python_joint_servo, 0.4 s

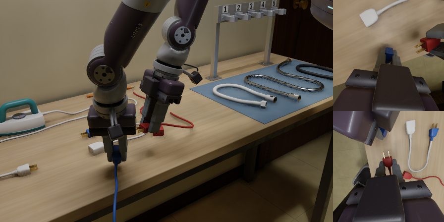R joints -29 60 37 58 6 6 -28, 504 59 863, 27 16 -95, 75 -65 10, 23. L joints -2 86 7 52 18 34 -91, 565 135 823, 3 -17 -98, -98 -21 1, 20. Torso joints 859. Camera 350 728 1224, 15 -89 -43, -99 -17 -1
right.servo_j([-0.504, 1.045, 0.653, 1.014, 0.112, 0.103, -0.482])
right.gripper.move(0.023)
left.servo_j([-0.032, 1.507, 0.128, 0.906, 0.317, 0.586, -1.590])
left.gripper.move(0.020)
torso.move(0.859)

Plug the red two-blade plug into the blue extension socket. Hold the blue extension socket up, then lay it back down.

right.servo_j([-0.528, 0.961, 0.641, 1.243, 0.256, -0.220, -0.792])
right.gripper.move(0.000)
left.servo_j([-0.034, 1.431, 0.144, 0.970, 0.299, 0.595, -1.586])
left.gripper.move(0.000)
